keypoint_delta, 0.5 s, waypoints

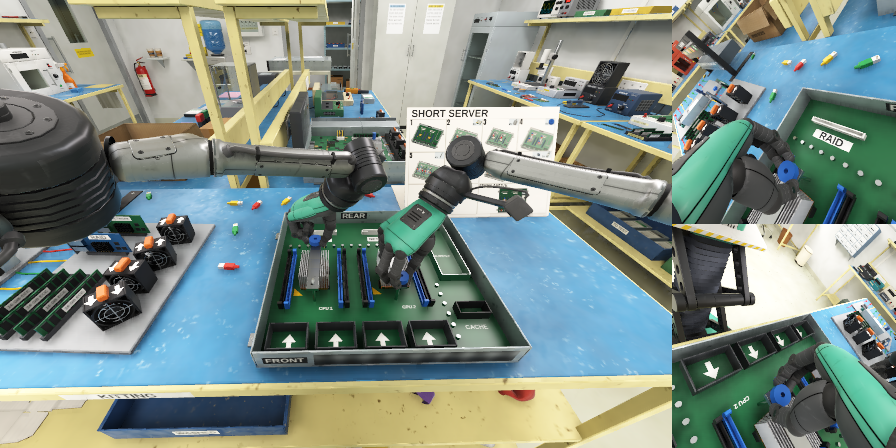R 119 353 302, -1 100 0, -86 -1 -51, 19, tips 15 30 124, 24 64 125, 6 64 125, -10 40 63, -21 39 57. L -44 352 403, 0 100 0, 87 0 -49, 19, tips 15 -30 124, 24 -64 125, 6 -64 125, -10 -40 62, -21 -40 57. Base. Camera 434, 0 61 79, 100 0 0

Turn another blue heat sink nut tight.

R497498499491500477510500525t503519494i499492498m499493498r500500495l500500496 L499500500475499497526500504t501485496i499506499m499508497r500499495l500499497 B500500500
